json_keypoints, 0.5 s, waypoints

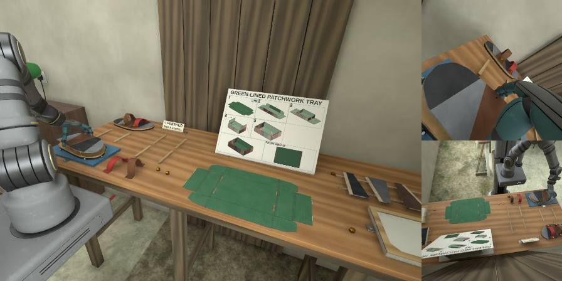R 397 299 53, 2 -7 -100, 99 -15 3, 81, tips 13 -19 98, 18 95 101, 3 97 101. Base. Camera -169 -533 486, 84 31 -45, 36 -93 3
{"arm": {"points": [394.7, 307.6, 172.9, 347.2, 306.3, 51.7, 446.7, 291.5, 54.7], "thumb": [12.5, -19.1, 98.4], "index": [17.9, 94.8, 101.0], "middle": [3.4, 97.5, 101.5]}, "base": [0.0, 0.0, 0.000]}

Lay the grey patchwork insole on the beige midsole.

{"arm": {"points": [397.0, 313.1, 165.4, 348.4, 304.2, 45.0, 448.1, 290.6, 47.9], "thumb": [11.5, -10.1, 101.4], "index": [17.3, 86.3, 104.0], "middle": [4.3, 90.2, 103.2]}, "base": [0.7, 0.4, 0.001]}
